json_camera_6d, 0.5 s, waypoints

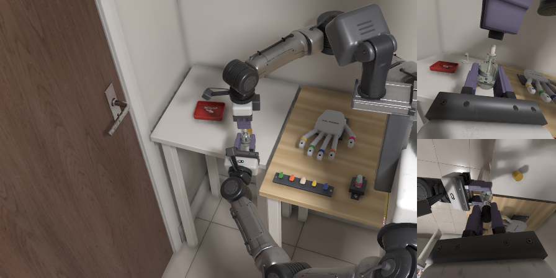R 103 -51 1569, 10 65 75, 7 -76 65, 19. L 113 2 1632, 19 -87 46, 97 10 -22, 31. Base. Camera 2131, -11 -65 -75
{"right": {"position": [0.103, -0.051, 1.569], "rotation": [-0.992, 0.017, 0.123, 0.067, -0.758, 0.648], "gripper": 0.019}, "left": {"position": [0.113, 0.002, 1.632], "rotation": [-0.148, -0.485, -0.862, 0.971, 0.096, -0.220], "gripper": 0.031}, "base": [0.000, 0.000, 0.000]}

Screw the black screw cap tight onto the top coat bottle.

{"right": {"position": [0.104, -0.048, 1.573], "rotation": [-0.992, 0.017, 0.123, 0.067, -0.757, 0.650], "gripper": 0.000}, "left": {"position": [0.112, 0.002, 1.632], "rotation": [-0.147, -0.484, -0.863, 0.971, 0.097, -0.220], "gripper": 0.000}, "base": [0.000, 0.000, 0.000]}
